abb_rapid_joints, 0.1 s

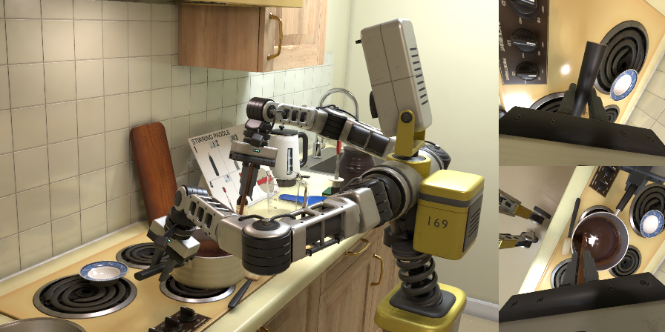R joints 106 -5 -81 74 -76 88 -54, 399 148 242, 2 24 -97, 69 69 19, 9. L joints 67 80 -68 109 -108 70 122, 465 402 93, 41 4 -91, 91 2 41, 23. Torso joints 466. Base. Camera -375 1341 673, 52 -81 -25, -83 -55 4
T_ROB_R: MoveAbsJ [105.7,-5.0,-81.0,73.8,-76.0,87.6,-54.4], vmax, fine, tool0;
T_ROB_R: g_MoveTo 8.7;
T_ROB_L: MoveAbsJ [66.8,80.2,-67.7,109.2,-108.0,70.5,122.1], vmax, fine, tool0;
T_ROB_L: g_MoveTo 22.9;
Set_torso [466.3];
Set_base [0.0,0.0,0.0];

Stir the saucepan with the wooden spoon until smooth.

T_ROB_R: MoveAbsJ [105.3,-6.8,-80.7,72.1,-76.3,86.3,-54.2], vmax, fine, tool0;
T_ROB_R: g_MoveTo 0.0;
T_ROB_L: MoveAbsJ [66.8,80.2,-67.7,109.2,-108.1,70.5,122.4], vmax, fine, tool0;
T_ROB_L: g_MoveTo 17.3;
Set_base [-0.1,0.0,0.0];
